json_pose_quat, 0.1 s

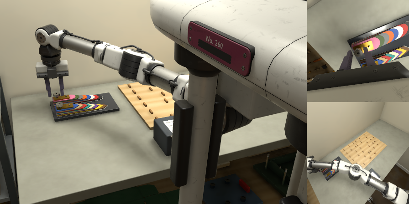R 871 316 63, 0 -1 -100, -18 -98 1, 34. Base. Camera -343 438 620, 82 -35 -45, -39 -92 1
{"arm": {"position": [0.871, 0.316, 0.063], "rotation": [0.003, 0.996, -0.092, -0.002], "gripper": 0.034}, "base": [0.000, 0.000, 0.000]}

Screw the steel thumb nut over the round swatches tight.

{"arm": {"position": [0.871, 0.316, 0.062], "rotation": [0.004, 0.987, 0.158, -0.001]}}
